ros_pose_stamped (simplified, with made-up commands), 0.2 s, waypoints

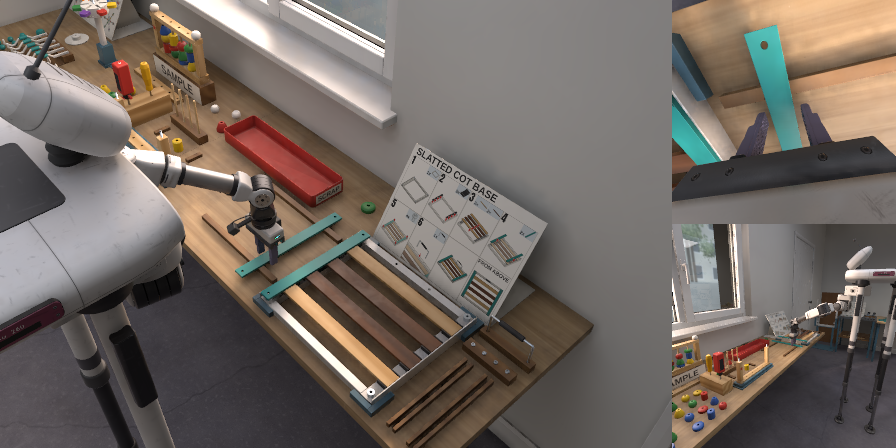R 646 220 28, 1 0 -100, 1 100 0, 47. Base. Camera -58 -842 1310, 49 55 -68, 75 -67 0
pose: {position: {x: 0.6455, y: 0.2195, z: 0.0276}, orientation: {x: 0.005, y: 1.000, z: -0.001, w: 0.003}}
gripper: {position: 0.0466}
base: {forward: 0.0000, left: 0.0000, turn_left: 0.000}

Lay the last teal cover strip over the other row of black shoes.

pose: {position: {x: 0.6457, y: 0.2193, z: 0.0273}, orientation: {x: 0.004, y: 1.000, z: -0.001, w: 0.003}}
gripper: {position: 0.0066}
